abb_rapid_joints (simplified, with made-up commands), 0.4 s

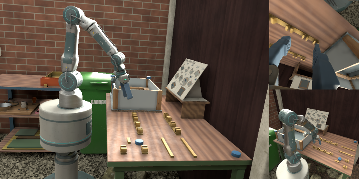R joints 4 -3 140 17 31 -42, 398 10 932, 25 13 -96, -41 91 2, 67. Torso joints 81. Base. Camera 481 -1430 1312, -2 97 -23, 100 4 7
MoveAbsJ [4.4,-3.1,139.5,17.3,30.5,-42.3], v10, fine, tool0;
g_MoveTo 67.2;
Set_torso [80.7];
Set_base [0.0,0.0,0.0];

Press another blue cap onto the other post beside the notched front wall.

MoveAbsJ [20.8,4.9,138.1,36.2,24.3,-71.9], v300, fine, tool0;
Set_base [0.0,0.1,0.0];
